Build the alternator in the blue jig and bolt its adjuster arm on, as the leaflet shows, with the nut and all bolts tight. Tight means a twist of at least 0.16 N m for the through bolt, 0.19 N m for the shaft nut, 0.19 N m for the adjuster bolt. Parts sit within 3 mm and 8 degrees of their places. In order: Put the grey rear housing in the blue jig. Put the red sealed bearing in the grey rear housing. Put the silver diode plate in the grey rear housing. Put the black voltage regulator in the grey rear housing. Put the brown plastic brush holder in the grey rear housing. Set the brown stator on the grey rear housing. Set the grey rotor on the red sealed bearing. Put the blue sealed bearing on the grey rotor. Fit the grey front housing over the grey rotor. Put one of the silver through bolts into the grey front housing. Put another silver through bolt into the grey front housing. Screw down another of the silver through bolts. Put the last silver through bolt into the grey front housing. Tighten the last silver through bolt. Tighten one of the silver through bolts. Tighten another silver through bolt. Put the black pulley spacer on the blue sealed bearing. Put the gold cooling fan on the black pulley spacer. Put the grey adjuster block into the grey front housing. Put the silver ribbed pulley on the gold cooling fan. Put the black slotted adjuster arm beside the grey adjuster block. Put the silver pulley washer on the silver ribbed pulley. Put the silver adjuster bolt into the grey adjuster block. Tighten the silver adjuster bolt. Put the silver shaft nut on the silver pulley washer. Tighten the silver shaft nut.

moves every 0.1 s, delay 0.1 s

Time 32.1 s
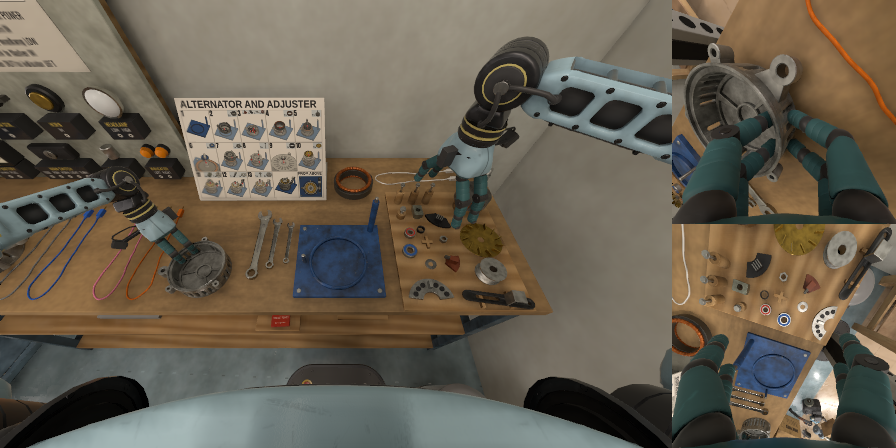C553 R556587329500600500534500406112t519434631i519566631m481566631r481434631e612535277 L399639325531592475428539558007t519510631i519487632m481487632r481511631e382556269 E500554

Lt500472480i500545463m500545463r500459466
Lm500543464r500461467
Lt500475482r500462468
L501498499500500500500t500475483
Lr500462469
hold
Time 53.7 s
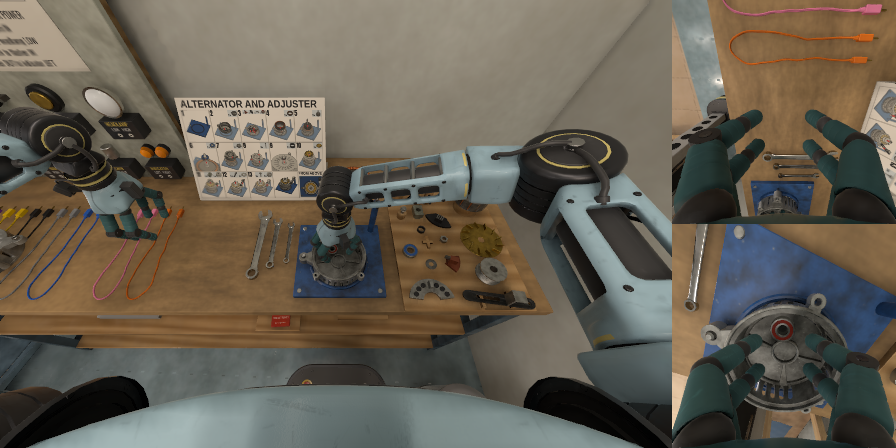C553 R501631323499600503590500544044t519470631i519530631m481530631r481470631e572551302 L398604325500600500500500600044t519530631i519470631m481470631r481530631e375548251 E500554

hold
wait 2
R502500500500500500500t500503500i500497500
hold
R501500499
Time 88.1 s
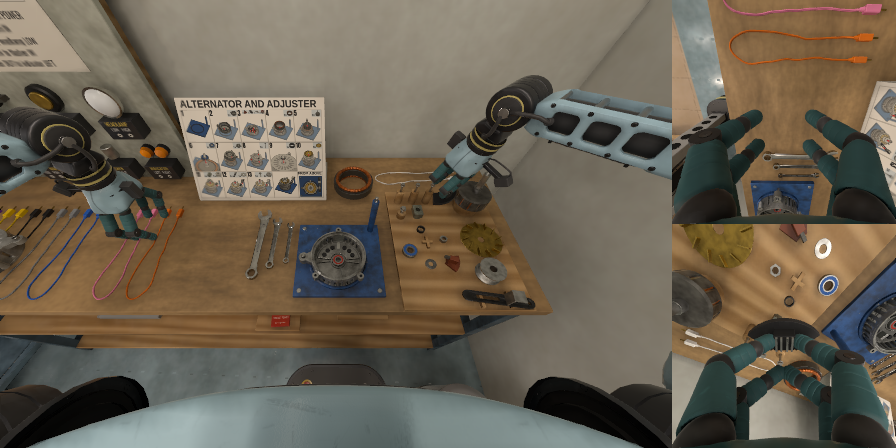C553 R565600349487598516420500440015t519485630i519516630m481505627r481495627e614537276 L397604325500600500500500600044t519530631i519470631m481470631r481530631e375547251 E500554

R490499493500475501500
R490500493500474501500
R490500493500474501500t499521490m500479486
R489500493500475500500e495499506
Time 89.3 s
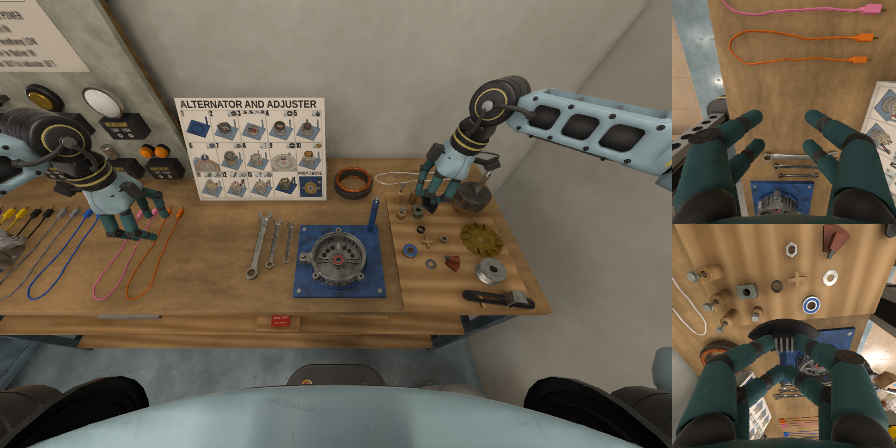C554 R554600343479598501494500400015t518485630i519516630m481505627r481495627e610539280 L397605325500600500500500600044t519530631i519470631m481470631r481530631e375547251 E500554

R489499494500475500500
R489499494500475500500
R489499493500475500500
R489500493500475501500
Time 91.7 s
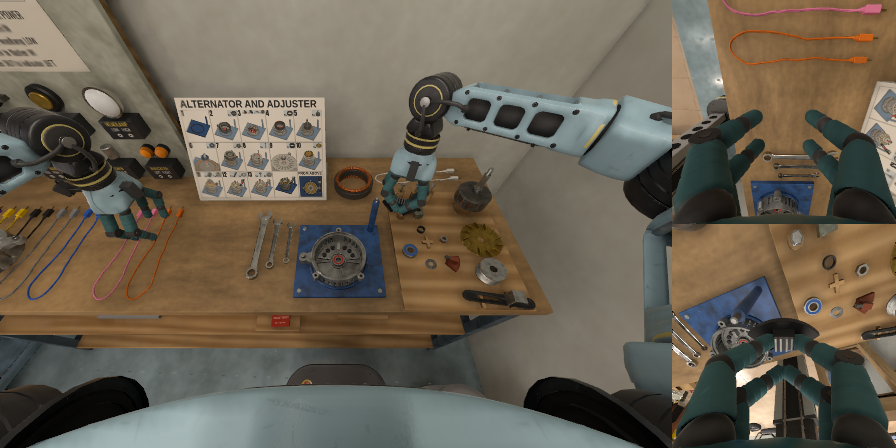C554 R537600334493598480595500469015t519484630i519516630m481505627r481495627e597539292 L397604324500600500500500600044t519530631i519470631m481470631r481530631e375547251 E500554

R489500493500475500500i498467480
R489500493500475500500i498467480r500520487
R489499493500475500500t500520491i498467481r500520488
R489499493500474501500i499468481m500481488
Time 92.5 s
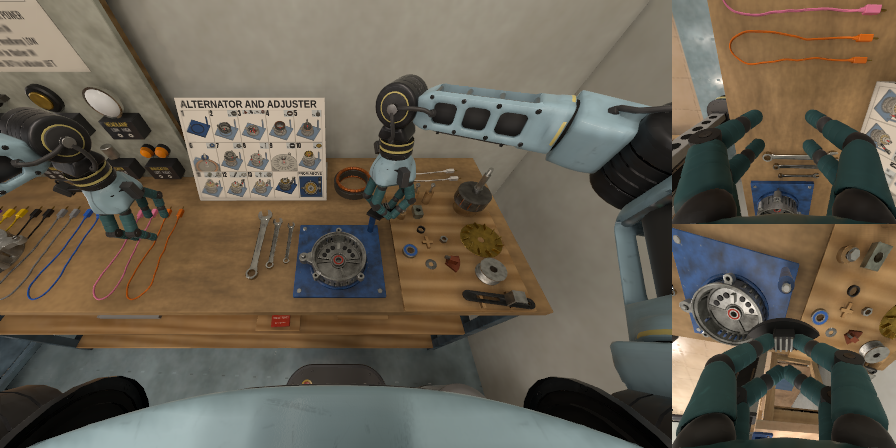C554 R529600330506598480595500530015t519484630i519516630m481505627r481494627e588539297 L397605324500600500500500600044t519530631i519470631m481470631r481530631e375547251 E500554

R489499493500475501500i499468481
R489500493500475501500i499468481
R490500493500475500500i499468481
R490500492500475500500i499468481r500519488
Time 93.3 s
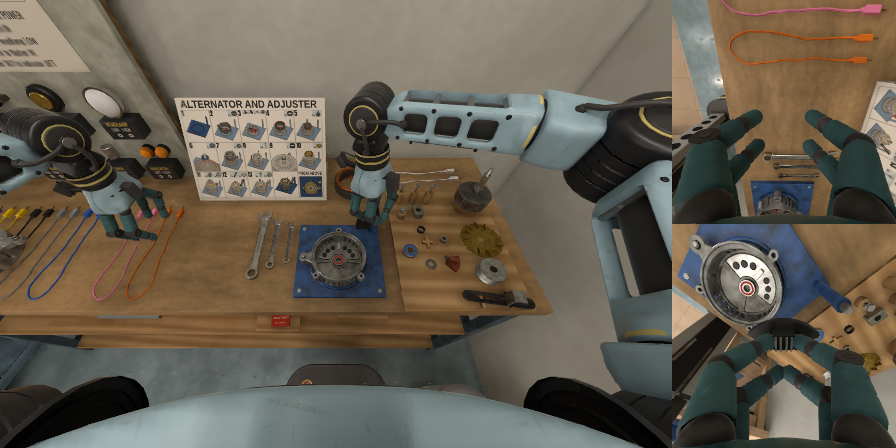C553 R522600326516598486566500575015t519484630i519516630m481505627r481494627e582539299 L398605324500600500500500600044t519530631i519470631m481470631r481530631e375547251 E500554

R489500493500474501500
R490499492500475501500
R490499492500475500500
R490499492500475500500e490496502
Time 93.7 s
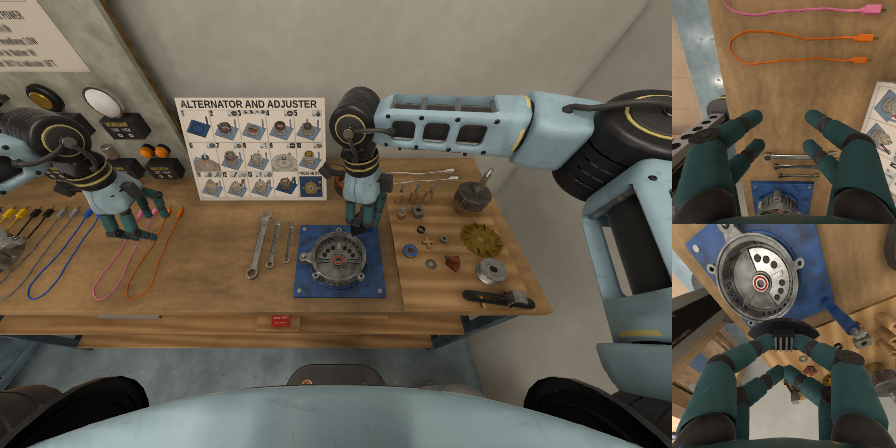C554 R518600324519598491541501591015t519484630i519516630m481505627r481494627e579539300 L398605325500600500500500600044t519530631i519470631m481470631r481530631e375547251 E500554

R489499492500475500500
R489500492500475500500
R489500492500475501500
R490499493501475501500
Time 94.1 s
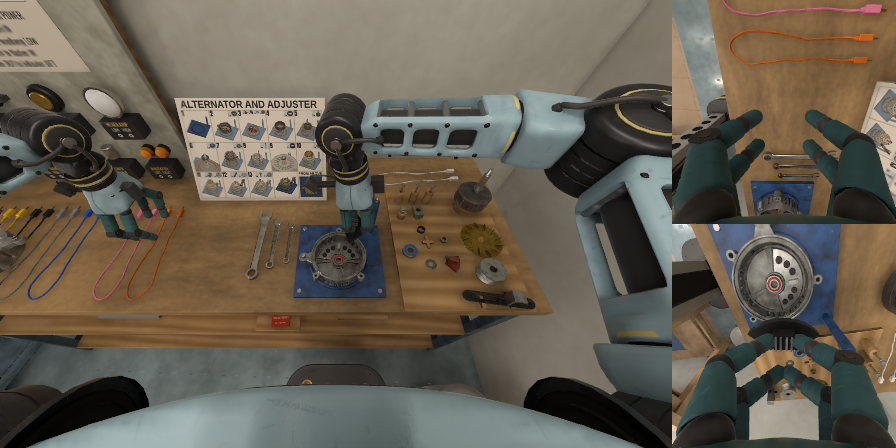C553 R514600322521598497513501599015t519484630i519516630m481505627r481494627e576538300 L398605325500600500500500600044t519530631i519470631m481470631r481530631e375547251 E500554

R490499493500475501500
R490499492500475500500
R490500492500475500500
R490500492500475500500
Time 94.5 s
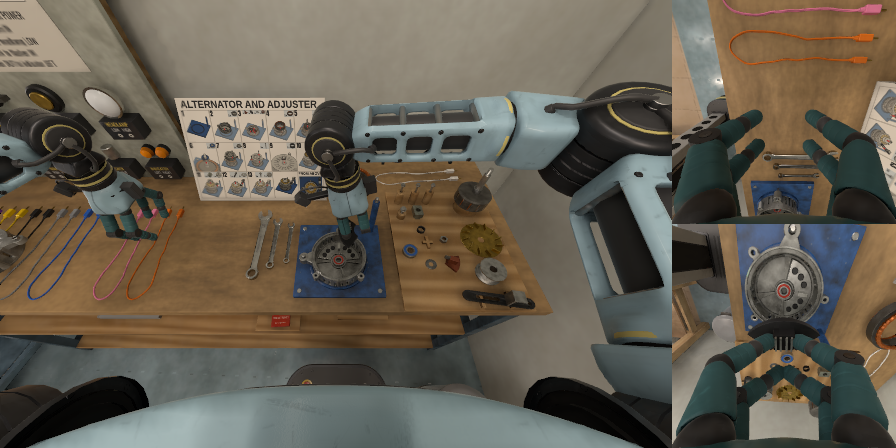C553 R511600320520598503484501599015t519484630i519516630m481505627r481494627e574537301 L398605325500600500500500600044t519530631i519470631m481470631r481530631e375547251 E500554

R490499493500474501500
R490499493500474501500
R490499492500475500500
R490499492500475500500
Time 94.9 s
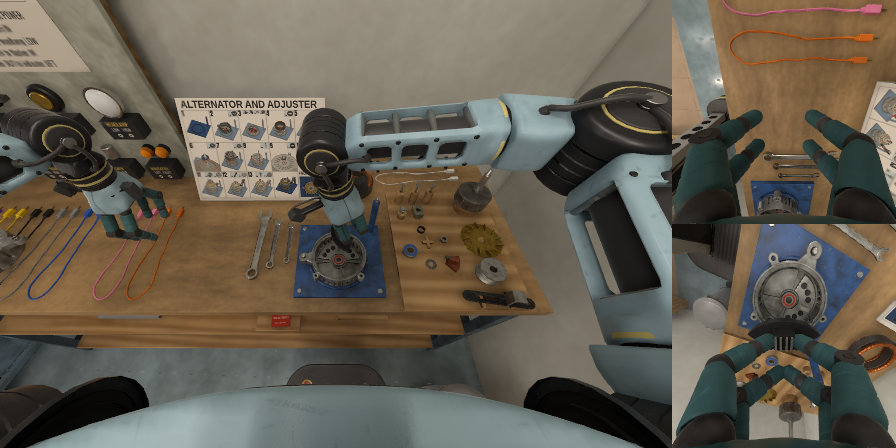C553 R507600319518598508456500590015t519484630i519516630m481505627r481494627e572537301 L398605325500600500500500600044t519530631i519470631m481470631r481530631e375547251 E500554

R490499492500475500500
R490500493500475501500
R490501493500476501500
R491503493500478500500
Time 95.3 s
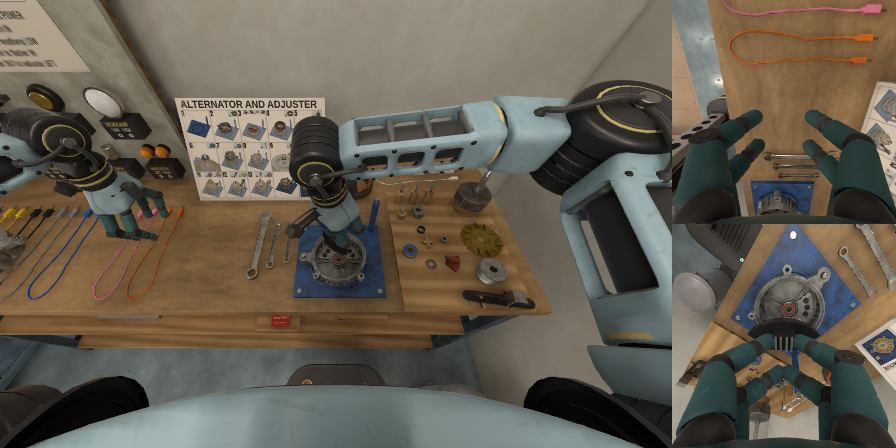C553 R503600317515598513433500574015t519484630i519516630m481505627r481494627e571537301 L398605325500600500500500600044t519530631i519470631m481470631r481530631e375547251 E500554

R493510494500482500500
R496516496500487500500
R498515497
R500508498501496501500
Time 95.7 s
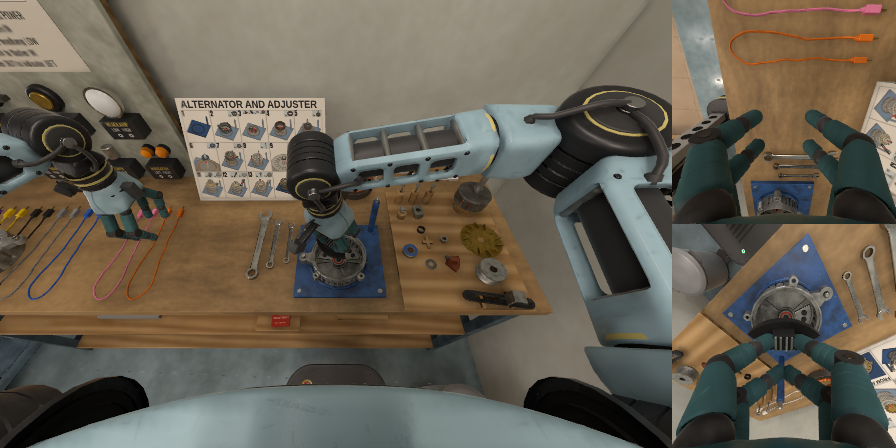C553 R501604315513598516419501559015t519484630i519516630m481505627r481494627e570539302 L398605325500600500500500600044t519530631i519470631m481470631r481530631e375547251 E500554

hold
hold
R501500499500500500500
hold
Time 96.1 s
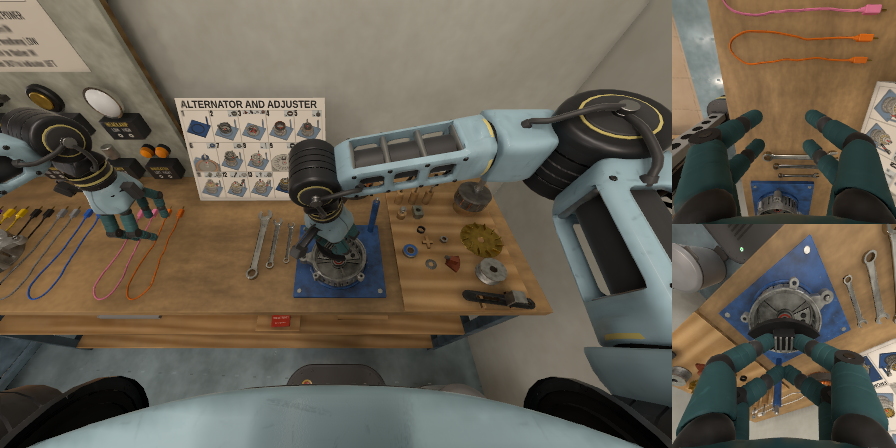C553 R500605315511598517418500557015t519484630i519516630m481505627r481494627e570540302 L398605325500600500500500600044t519530631i519470631m481470631r481530631e375547251 E500554

hold
hold
R501515499
R501531499
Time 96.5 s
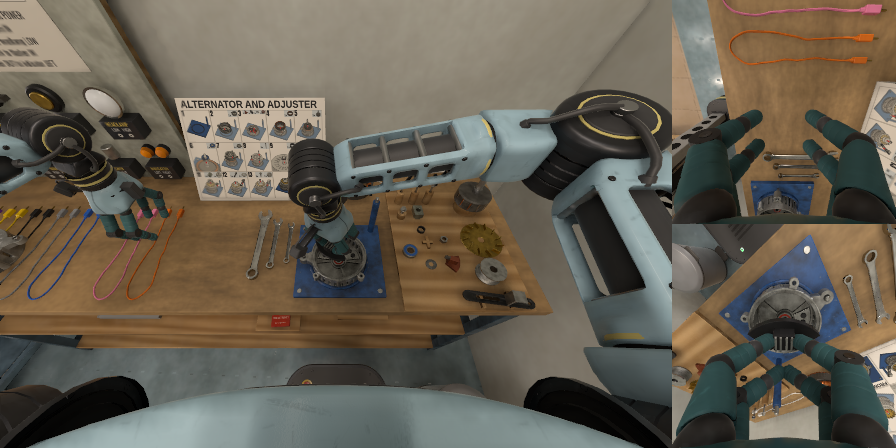C553 R500606315512598517418500557015t519484630i519516630m481505627r481494627e570540302 L398605325500600500500500600044t519530631i519470631m481470631r481530631e375547251 E500554

R501542499
R501542499
R501534498
R501524498
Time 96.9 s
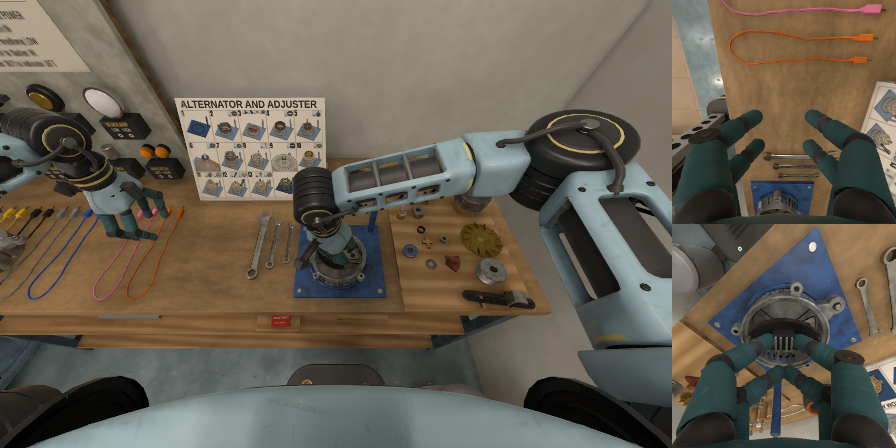C554 R500619315512598516418501558015t519484630i519516630m481505627r481494627e568545303 L398605325500600500500500600044t519530631i519470631m481470631r481530631e375547251 E500554

R501513498
hold
hold
hold
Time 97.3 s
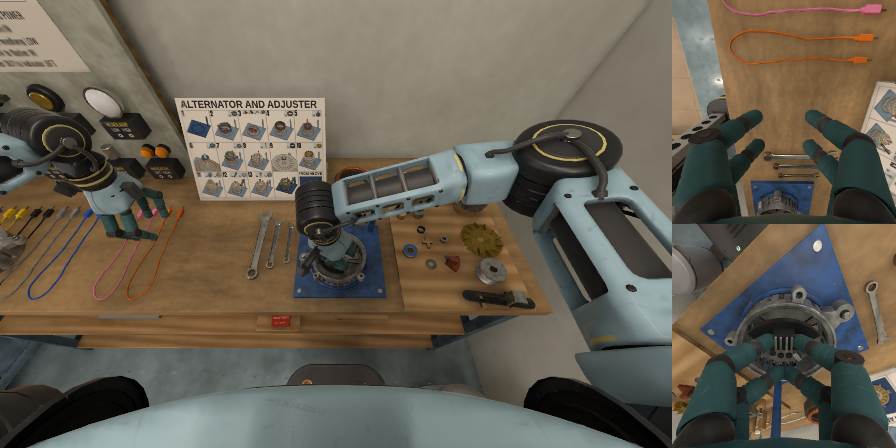C553 R500623315512598517418500557015t519484630i519516630m481505627r481494627e568548303 L398605325500600500500500600044t519530631i519470631m481470631r481530631e375547251 E500554

hold
R501501499501500500500
R501502500502500499500
R500503500502499499500
R500503500502499499500
R500503500
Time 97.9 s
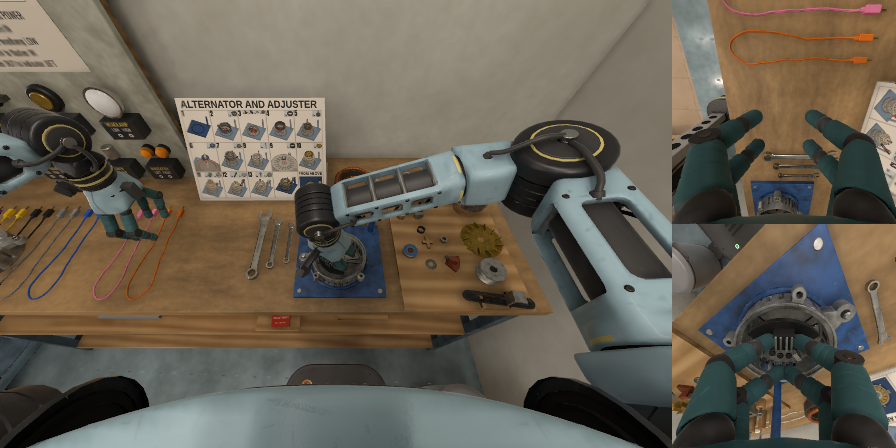C553 R500624315513598518418500557015t519484630i519516630m481505627r481494627e567548303 L398605325500600500500500600044t519530631i519470631m481470631r481530631e375547251 E500554

R500504499501500500500
R501505499
R501506499
R501509499
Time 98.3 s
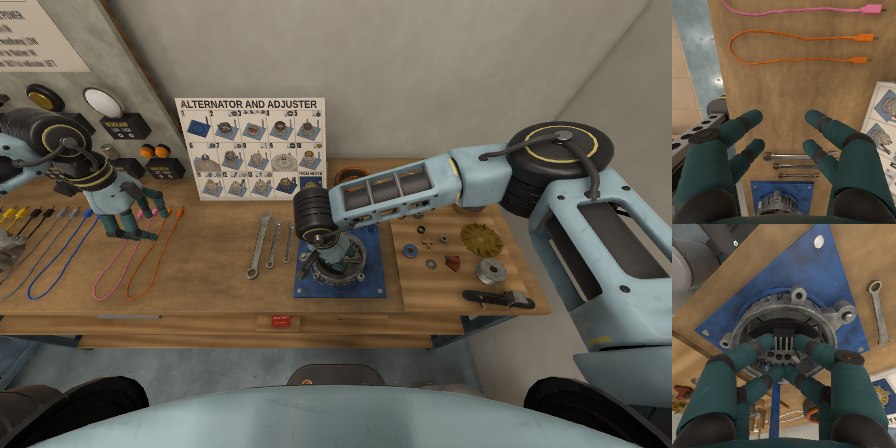C553 R500625315513597519418500557015t519484630i519516630m481505627r481494627e566549303 L398605325500600500500500600044t519530631i519470631m481470631r481530631e375547251 E500554

R501513499
R501517499t499520491i501468481
R501518499i501468481
R501515499i501468481
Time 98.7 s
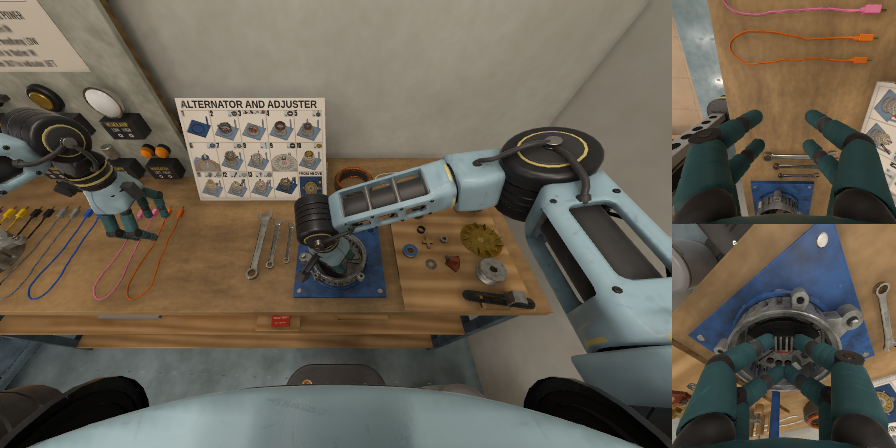C553 R500630315513597519418500557015t519484630i519516630m481505627r481494627e565551303 L398605325500600500500500600044t519530631i519470631m481470631r481530631e375547251 E500554

R501511499i501468481
R501509499i501468481
R501507499i501468481
R501505499i501468481
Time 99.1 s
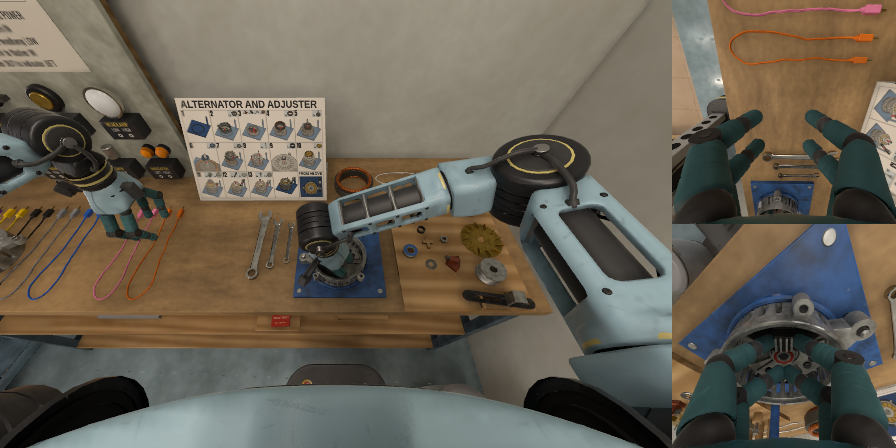C553 R500634316513597519418500557015t518484630i519516630m481505627r481494627e565553303 L398605325500600500500500600044t519530631i519470631m481470631r481530631e375547251 E500554

R501504499
hold
Ri501467480m500480487r500520487
hold
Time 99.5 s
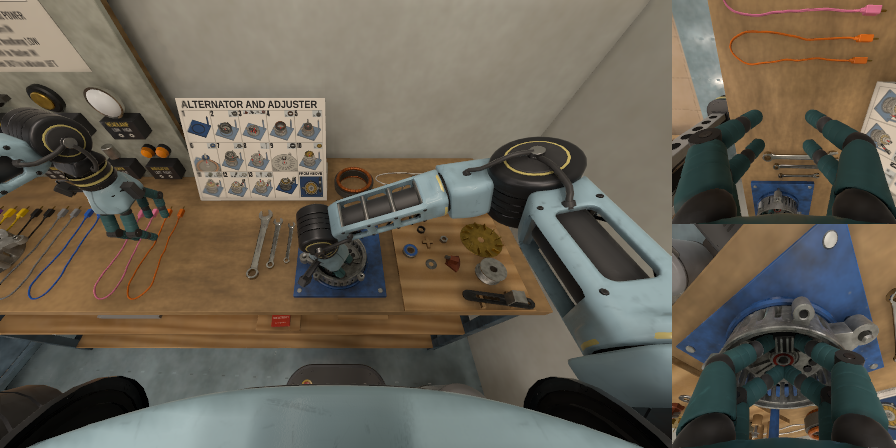C553 R500635316513597519418500557015t518485630i519516630m481505627r481494627e565554304 L398605325500600500500500600044t519530631i519470631m481470631r481530631e376547252 E500554

hold
Ri501466480r500521487
R502501500
R503501500
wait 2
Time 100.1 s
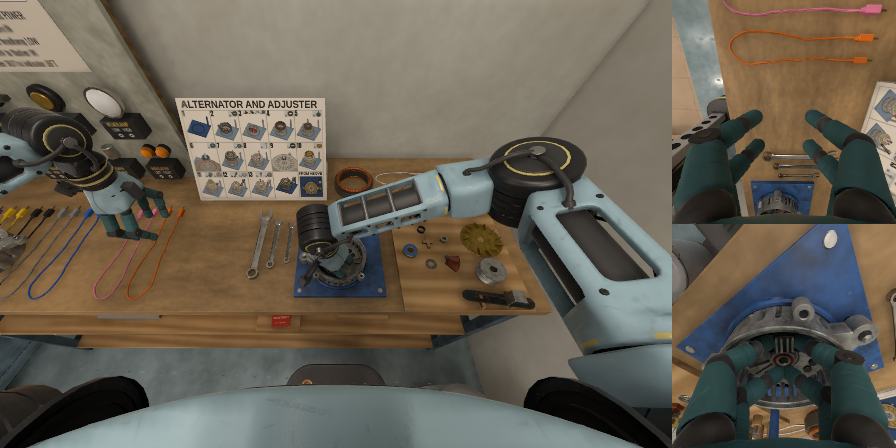C553 R500635316513597519418500557015t518485630i519516630m481505627r481495627e565554303 L398605325500600500500500600044t519530631i519470631m481470631r481530631e376547252 E500554

hold
R502502501
hold
R501502501
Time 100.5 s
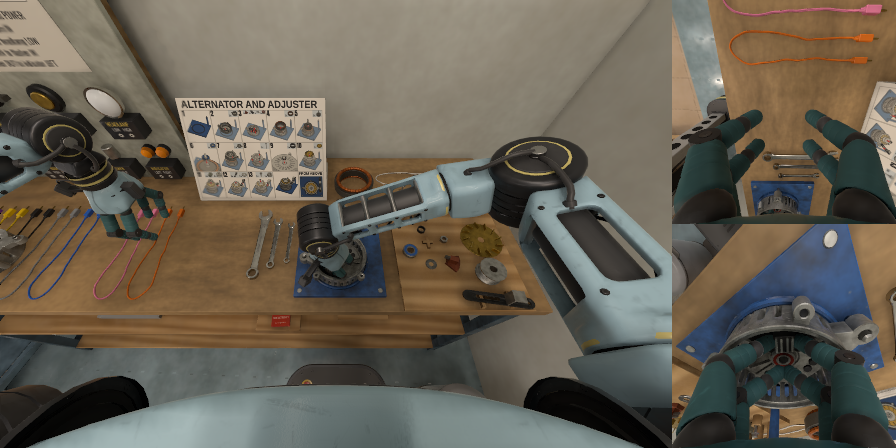C553 R500635316513597519418500557015t518485630i519516630m481505627r481495627e565554304 L398605325500600500500500600044t519530631i519470631m481470631r481530631e376547252 E500554

R501502500
R500502500
hold
R501501499
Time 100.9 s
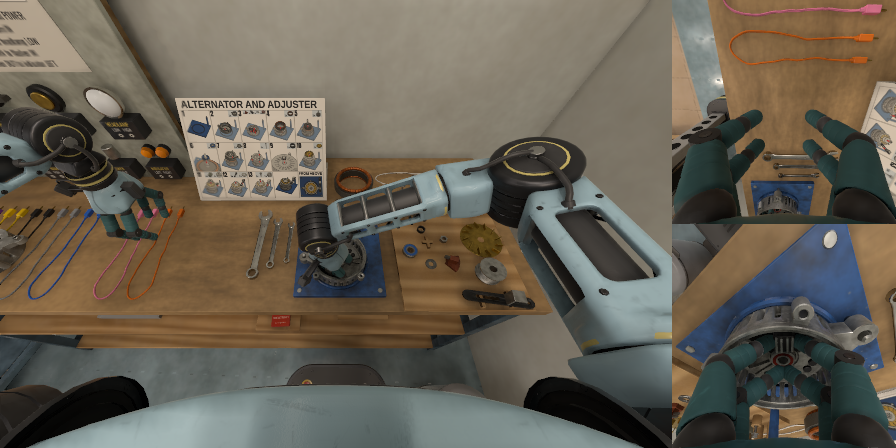C553 R500635316513597519418500557015t518485630i519516630m481505627r481495627e564554304 L398605325500600500500500600044t519530631i519470631m481470631r481530631e375547252 E500554

R502501498
hold
R503501498
hold
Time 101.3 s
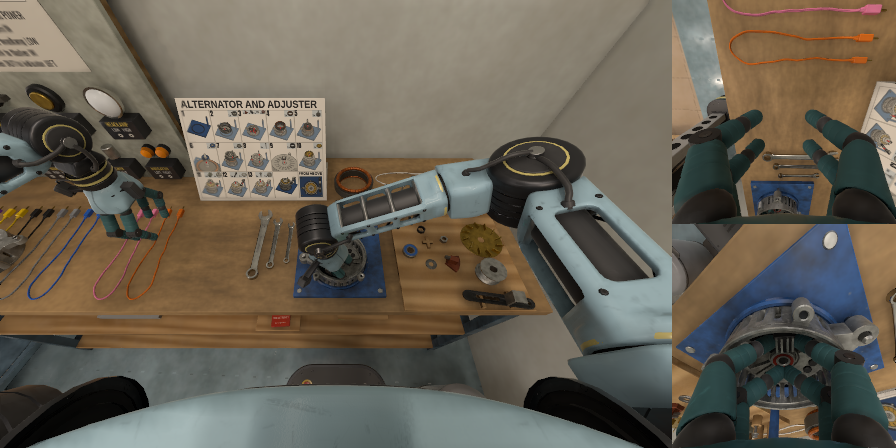C553 R500635315513597519418500557015t518485630i519516630m481505627r481495627e564554303 L398605325500600500500500600044t519530631i519470631m481470631r481530631e375547251 E500554

R503501499
R503501500
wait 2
R501501500
R501502500
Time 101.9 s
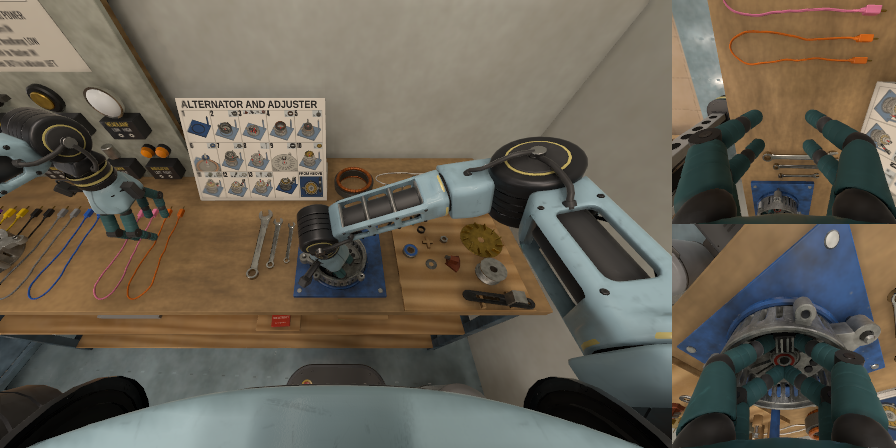C553 R500635315513597519418500557015t518485630i519516630m481505627r481495627e565554303 L398605325500600500500500600044t519530631i519470631m481470631r481530631e376547251 E500554

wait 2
R501501500t500515495i500473486m500484491r500516491
R501500500t500505498i500490496m500494497r500506497
Rt500499500i500501500m500501500r500499500
Rt500497500i500503500m500503500r500497500
Rt500496500i500504500m500504500r500496500
hold
Rt500497500
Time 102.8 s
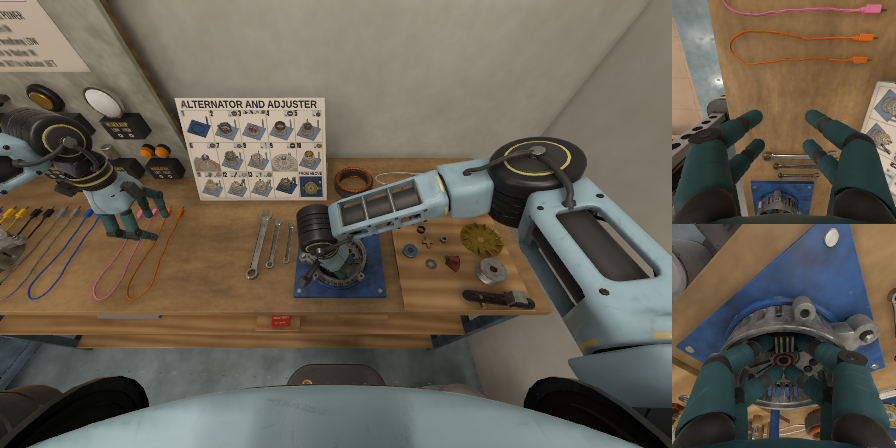C553 R500635315513597519418500557022t518481630i519520631m481508627r481491627e564554303 L398605325500600500500500600044t519530631i519470631m481470631r481530631e375547251 E500554

R501499499
R501495499t500498500m500501500r500499500
R501489499t500498500
R501480499t500500501m500507502r500494502
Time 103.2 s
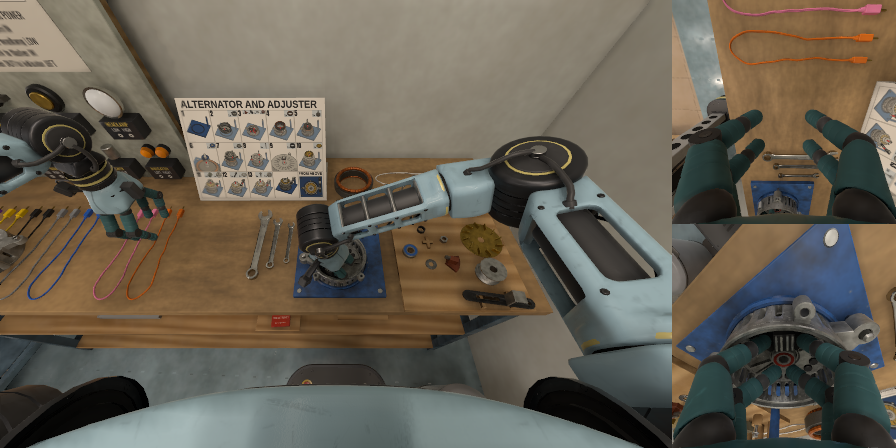C553 R500635315513597519418500557026t518479630i519521631m481510627r481489627e565554303 L398605325500600500500500600044t519530631i519470631m481470631r481530631e375547251 E500554

R501473499t500500501i500501500m500509503r500491503
R501474499t500500501m500510503r500491503
R501479499m500508502r500493502
R501487499t500499500r500495501
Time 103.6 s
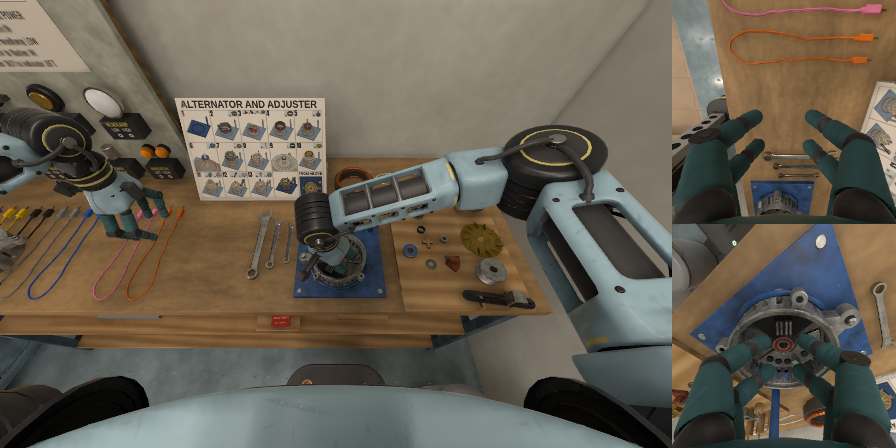C553 R500627315512597519418499557027t518478631i519522631m481518630r481482630e566550303 L398605325500600500500500600044t519530631i519470631m481470631r481530631e375547251 E500554

Rm500503501r500497501
hold
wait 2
R501502499500500499500
R500505499500500498500
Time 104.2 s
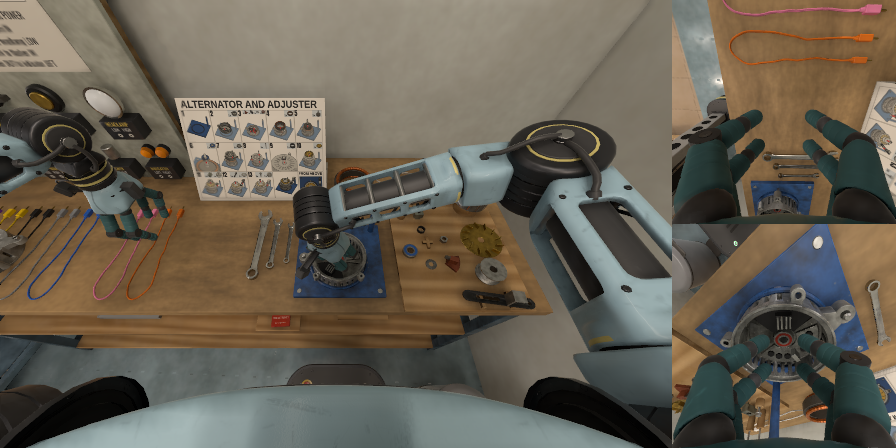C553 R500625315513597519418500557028t518478631i519522631m481522631r481478631e566548303 L398605325500600500500500600044t519530631i519470631m481470631r481530631e375547251 E500554

R499510498500500495500
R498514498500500493500
R498515498500499493500
R498514498500499494500
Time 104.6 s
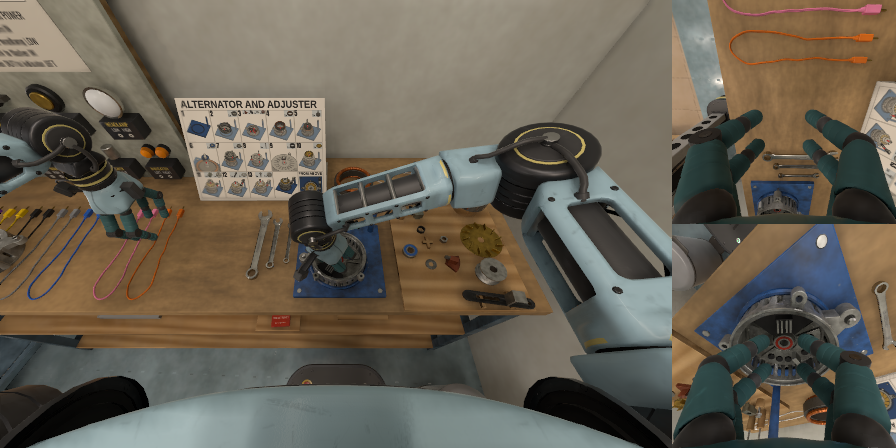C553 R500627315517597519418503557028t518478631i519522631m481522631r481478631e563550303 L398605325500600500500500600044t519530631i519470631m481470631r481530631e375547251 E500554

R499512499500500496500
R501510499
R503510500500500499500
R503509501
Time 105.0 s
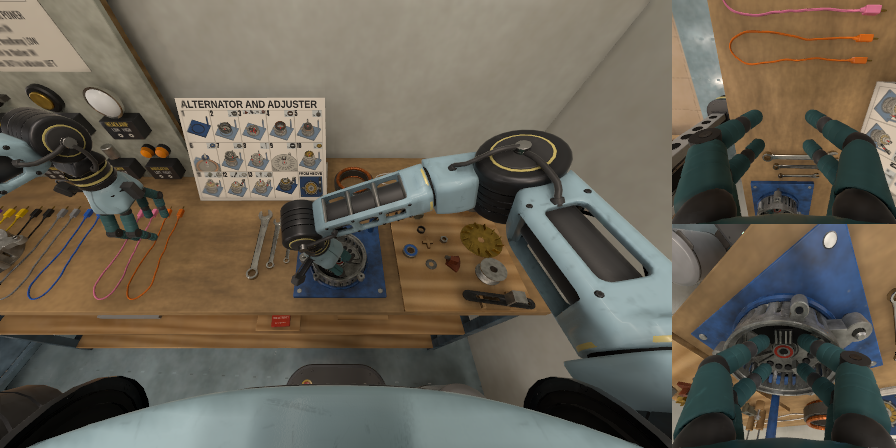C553 R499632315523596519418509557028t518478631i519522631m481522631r481478631e558552303 L398605325500600500500500600044t519530631i519470631m481470631r481530631e375547251 E500554

R503508501
R502506500i500502501
hold
Ri500504502
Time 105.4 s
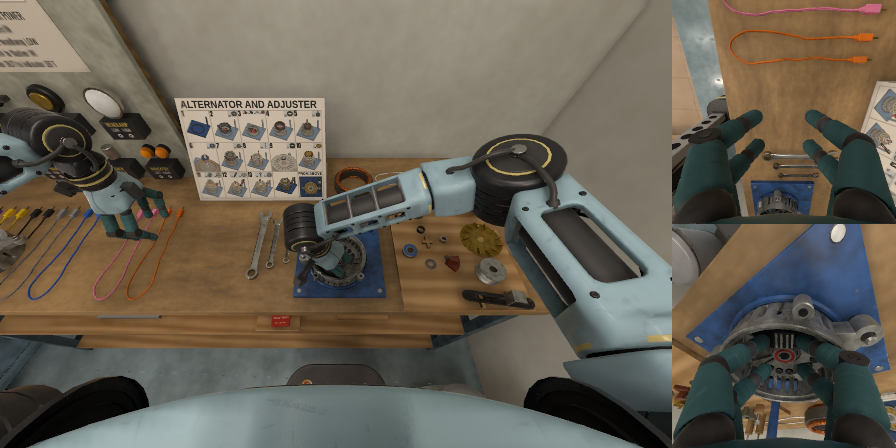C553 R500634316523596519418508557026t518478631i519519630m481522631r481478631e558553303 L398605325500600500500500600044t519530631i519470631m481470631r481530631e375547251 E500554

R500502499i500505502
Ri500506502
Ri500507502
hold
Rt500504501i500497501m500495500r500505500
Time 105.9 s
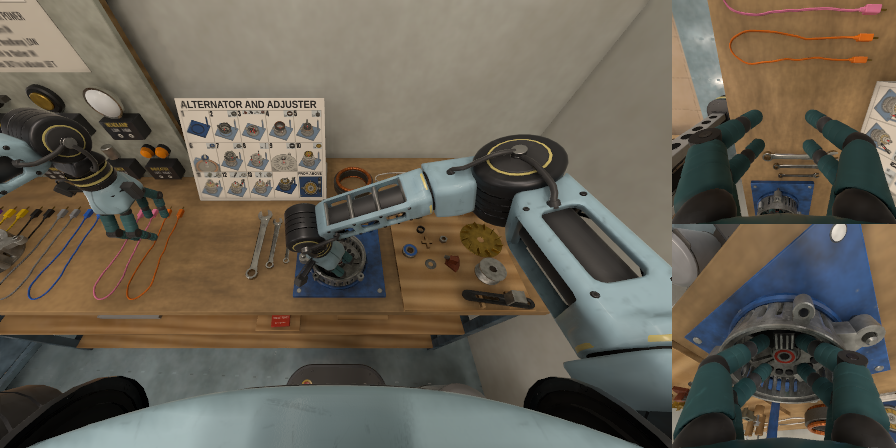C553 R500634316522596519418508557026t518478631i519520631m481522631r481478631e558553304 L397605325500600500500500600044t519530631i519470631m481470631r481530631e375547251 E500554

Ri500495500
Rt500504500i500495500m500495500r500505500
Rt500506500i500496500m500495500r500505500
Rt500507498i500492497m500492497r500508497
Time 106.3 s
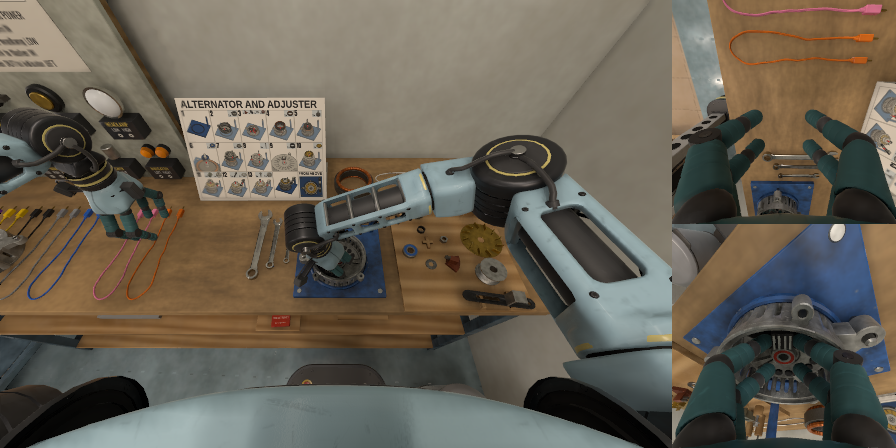C553 R500635316522596519418508557019t518481631i519516631m481518631r481482631e559553303 L398605325500600500500500600044t519530631i519470631m481470631r481530631e375547251 E500554

Rt500518492i500474487m500475488r500525488
Rt500527485i500461474m500464476r500536476
Rt500525487i500463476m500472482r500528482
Rt501522489i500466479m500480487r500520487
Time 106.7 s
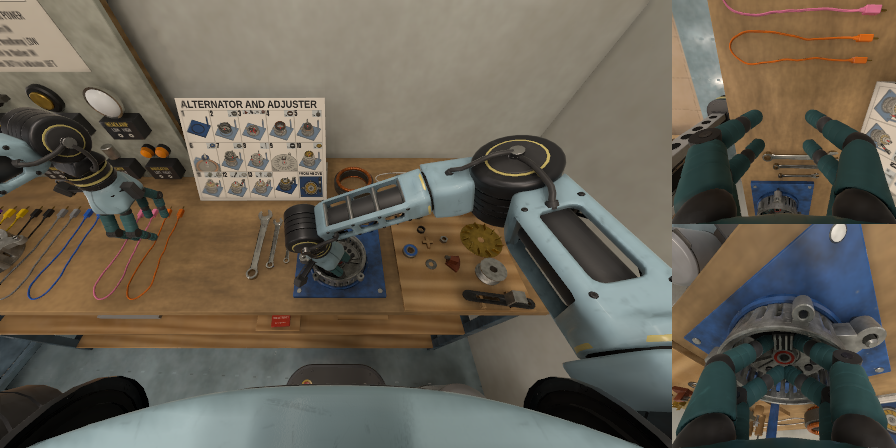C553 R500635316523596519418508557015t518484630i519515631m481505626r481495626e558553303 L398605325500600500500500600044t519530631i519470631m481470631r481530631e375547251 E500554

Rt501520491i500467481m500481489r500518489
Ri500468482m500482489
Rt500519491i500469482m500483490r500517490
hold
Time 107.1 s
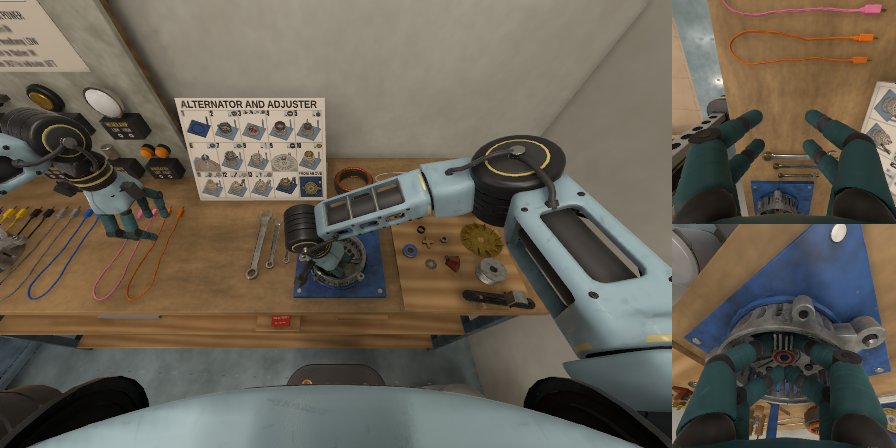C553 R500635316523596519418509557015t519484630i519515631m481505627r481495626e558553303 L398605325500600500500500600044t519530631i519470631m481470631r481530631e375547251 E500554

hold
R501499499
R501497499
R501496499
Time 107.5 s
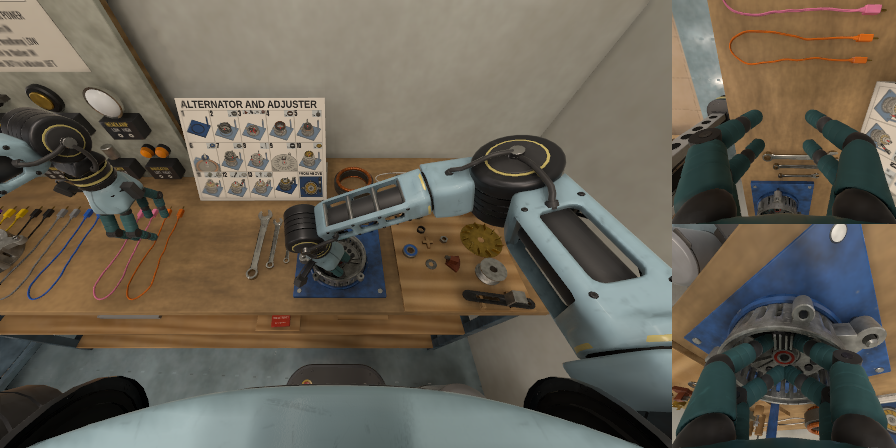C553 R500635316523596519418509557015t519483630i519515631m481505627r481495626e558553303 L398605325500600500500500600044t519530631i519470631m481470631r481530631e375547251 E500554

R501495499500500501500t500514495i500476488m500490495r500510495
R502495499500501505500t500508498i501485494m500498500r500501500
R504496499499501508500m500498499
R504497500499502510500i501485494r500502499
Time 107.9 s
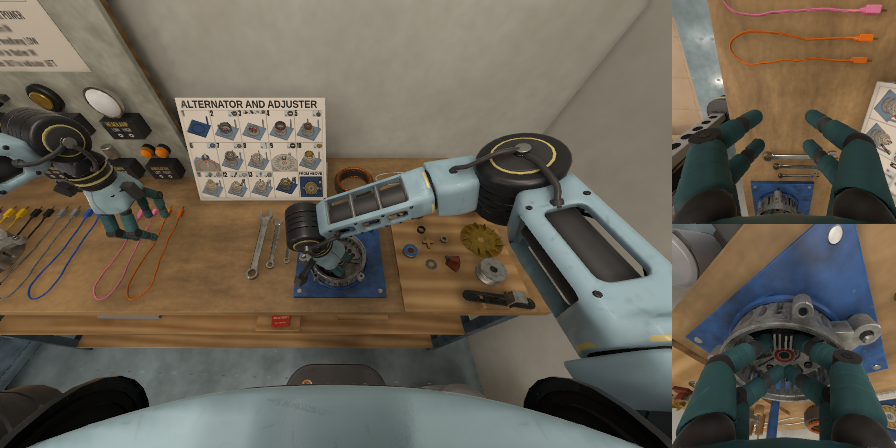C553 R500633316521596519418506557016t519483631i519515631m481506627r481494627e560553303 L398605325500600500500500600044t519530631i519470631m481470631r481530631e376547251 E500554

R504497499499501509500i501485494m500498499
R502498499499501506500
Rt500509497i501486494r500502499
R501499499i501486494m500498499
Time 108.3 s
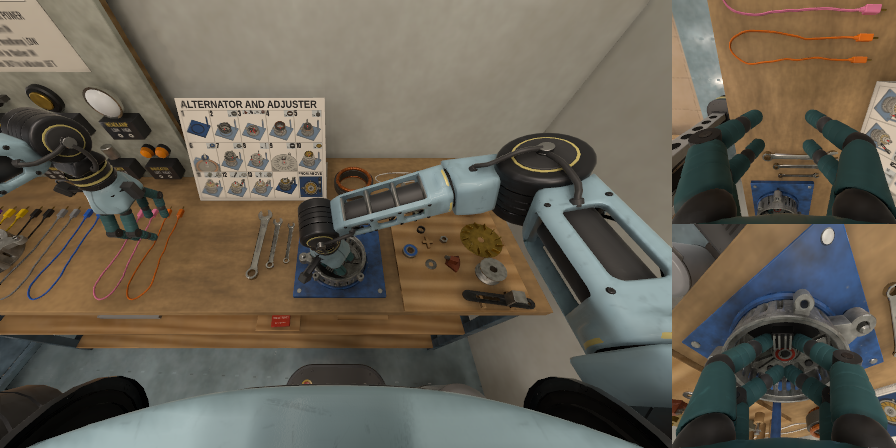C553 R500633316512598517418500558017t519482631i519515631m481507627r481493627e565552303 L398605325500600500500500600044t519530631i519470631m481470631r481530631e375547251 E500554

Rt500508497i501486494
Ri501486494
Ri501486494
R501500499i501486494
Rt500509497i501486494m500497499
R500501500500499500500i501485494r500503499
